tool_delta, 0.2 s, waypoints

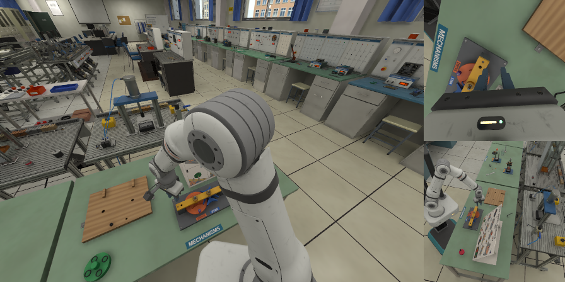R -173 609 321, 0 100 1, -88 0 48, 28. Base. Camera 715, 0 65 76, 100 0 0

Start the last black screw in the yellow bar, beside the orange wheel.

R519518503500501465500 B500500500
